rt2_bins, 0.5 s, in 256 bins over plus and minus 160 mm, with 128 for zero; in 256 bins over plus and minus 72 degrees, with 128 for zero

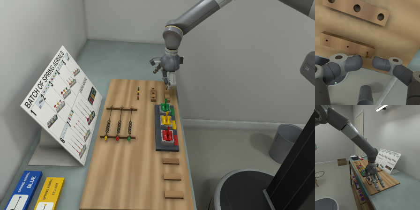R 606 -348 54, 0 0 -100, 21 -98 0, 14, tips 0 -20 158, 30 125 157, 0 17 160, -30 123 159. Base. Camera 795 675 708, -12 -79 -60, -99 8 8

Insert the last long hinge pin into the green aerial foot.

0 128 128 119 128 128 127 231 128 128 128 128 128 128 128 128 128 128 128 128 128 128 128
